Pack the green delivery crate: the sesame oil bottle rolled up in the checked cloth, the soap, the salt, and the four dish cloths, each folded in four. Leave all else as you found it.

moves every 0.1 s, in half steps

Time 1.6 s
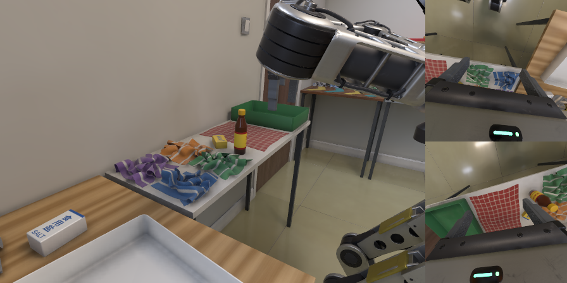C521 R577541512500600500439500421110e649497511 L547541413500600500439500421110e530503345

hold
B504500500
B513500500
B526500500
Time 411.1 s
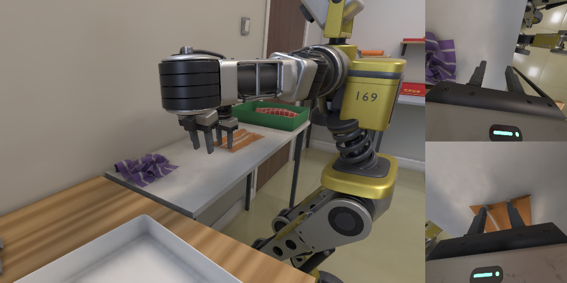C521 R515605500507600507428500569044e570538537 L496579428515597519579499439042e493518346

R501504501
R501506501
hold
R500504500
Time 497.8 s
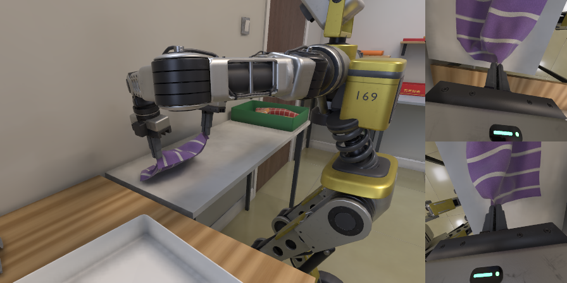C521 R497577462491599486417500556002e553524519 L463581422510599514579501439002e490518351

R533454519 L537458505500500497500
R534456520500502500500 L536460508
R536458522 L538462512
R537460523 L540462515
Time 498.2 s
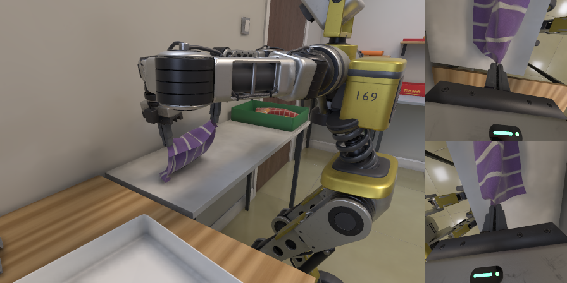C521 R503569465490599486418500557002e557519526 L470573424511598514579500439002e491517349

R540460526 L543464518500498500500
R542460529 L545464524
R546460534 L549462528500498500500
R548462535499502499500 L552462531500496500500e489480518
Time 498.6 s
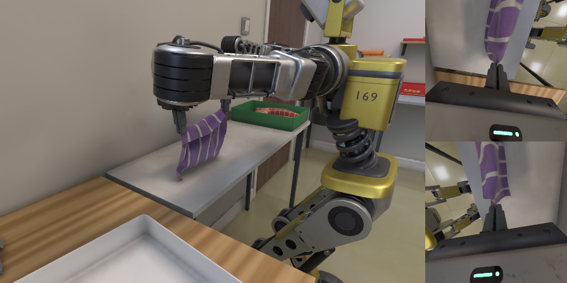C521 R514559473490599486418500557002e564515534 L481564429510599514580500440002e490515351

R549464537 L553466536
R549468540 L552470537500498497500
R549472542 L550474538500498497500
R549478542 L552478540
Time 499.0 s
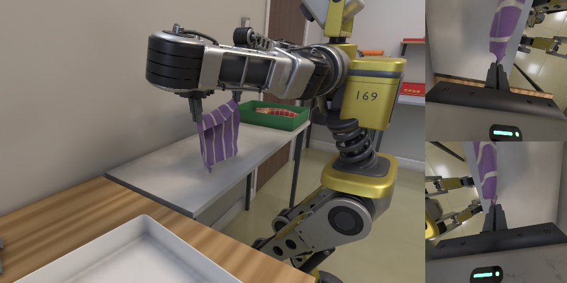C521 R523553480490599486418500558002e573513542 L491558436510598514581500442002e487511357

R547484541 L550484541
R546488542 L546488542
R544490544 L543492542e483476547
R544492544 L543492542e486472550
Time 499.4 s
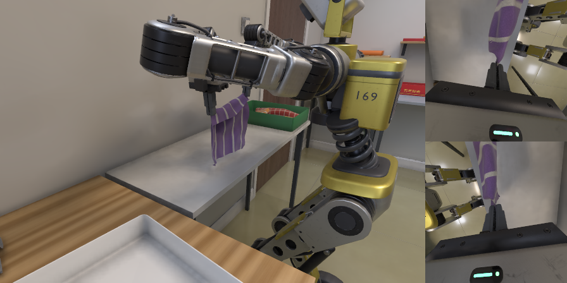C521 R534550490490599486418500558002e585512549 L503556446511598514581500442002e482506367

R544492544 L544492544
R544492544 L544492544
R546494545 L546494545
R545494548 L546494545
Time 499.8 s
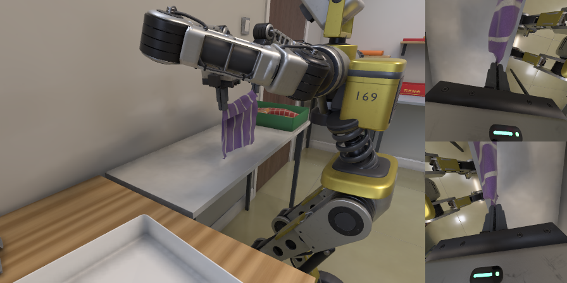C521 R544548500490599486418500558002e598514554 L512554456510598514581500442002e480501379

R545494548 L545494548
R545494548 L545496548
R545496548 L545496548
R547496549 L545496551e507478571
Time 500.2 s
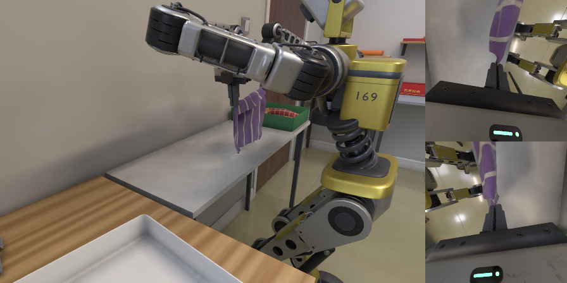C521 R554547510491599486418501558002e613515557 L522553466511598514581499442002e479498394

R545496551 L545496551e513476572
R547498552 L545496551
R545498554 L545498554
R544498552 L542498553
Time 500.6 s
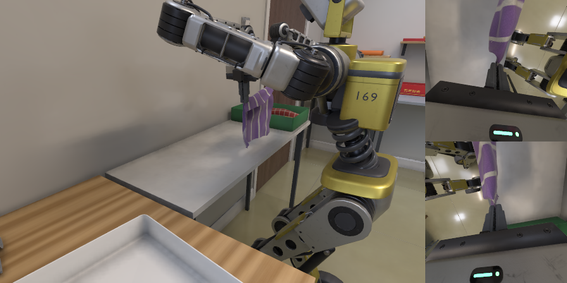C521 R563546522491599486418501558002e629517556 L532552477511598514581499442002e482494410

R536500543 L534498544
R525500531 L525500531
R512500516 L513500515
L504500504
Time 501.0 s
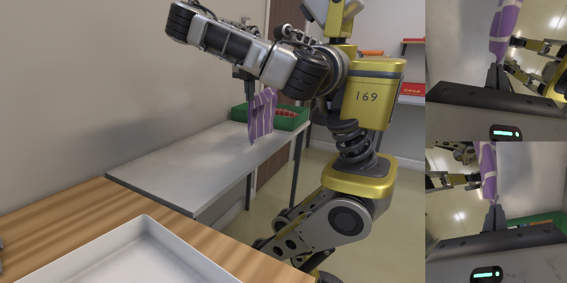C521 R568546527491599486418501558002e638518555 L536552483511598514581499442002e485493419

R500500500
hold
hold
hold
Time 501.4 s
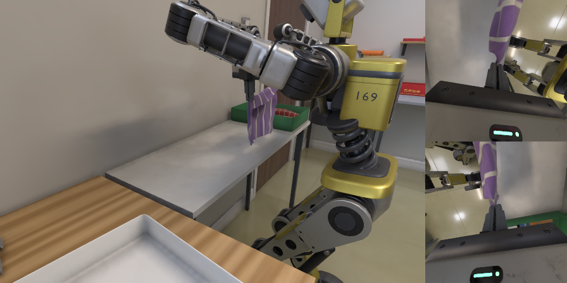C521 R568546527491599486418501558002e638518555 L536552483511598514581499442002e485493419

hold
hold
hold
hold
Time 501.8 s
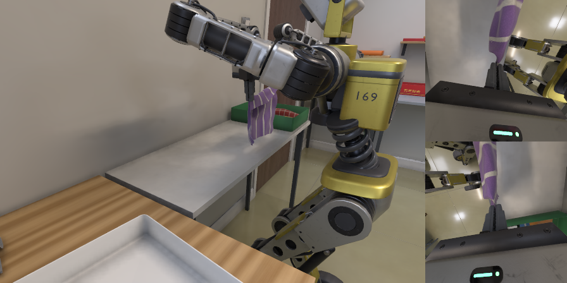C521 R568546527491599486418501558002e638518555 L536552483511598514581499442002e485493419

hold
L500500500501498501500
hold
R500504500 L500506500
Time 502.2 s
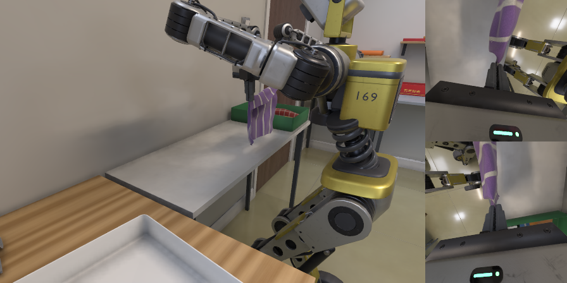C521 R568546527491599486418501558002e638518555 L536552483510598515582500443002e485493419

R499512501 L499516501
R497524503 L496530501
R494534505500500503500 L494540502499500501500
R490538509 L491544505
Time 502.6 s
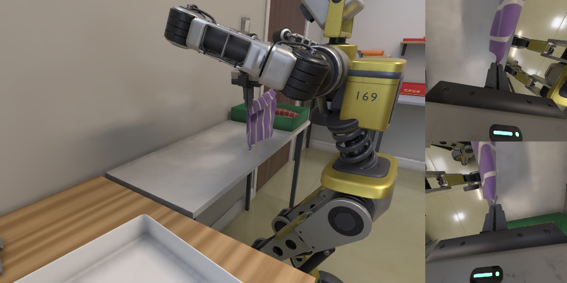C521 R567552528490598486418500558002e639519554 L535559483509599514582500442002e485495420

R485538513 L487542509
R478538517 L482538513
R473536521e486504505 L479534516
R470534521 L478532517
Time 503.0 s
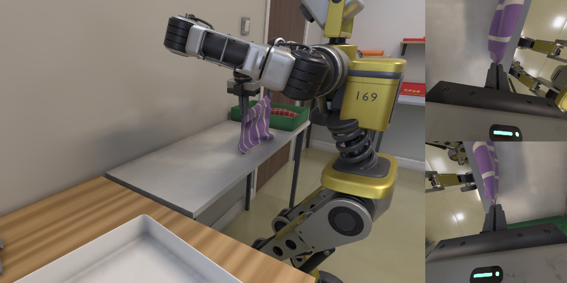C521 R562560532490598486418500558002e637521555 L531567486509599514582500443002e484500421

R469532522 L478530517
R470532524 L478528517e500510506
R469530525 L476526518
R469530525 L476524518
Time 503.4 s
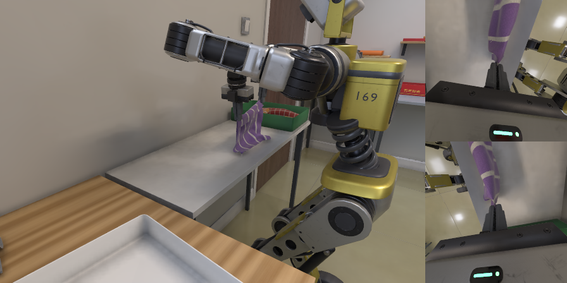C521 R556567537490598486418500558002e632523556 L526573490509599514582500442002e483503423

R469532522 L476526518
R469530522 L475524520
R470530524 L475524520
R469530525 L472524520
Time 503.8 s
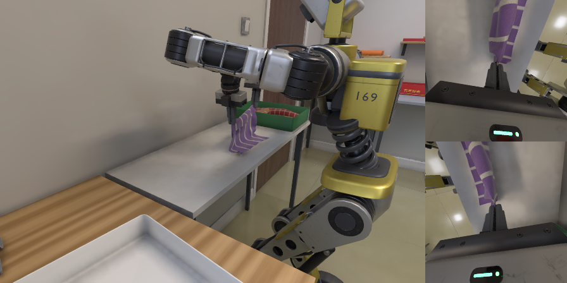C521 R549573542490598486418500558002e627526557 L521578494509599514582500442002e483507424

R469530525 L472524520
R467530524 L473524521
R467530524 L475524520
R469530525 L475524520
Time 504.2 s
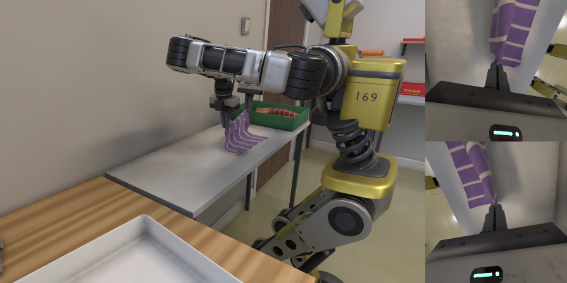C521 R543579547490598486418500558002e620528557 L516583498509599514582500442002e483511426

R469530525 L473522521
R469530525 L472522522
R467530524 L472522522
R467528524 L473524521
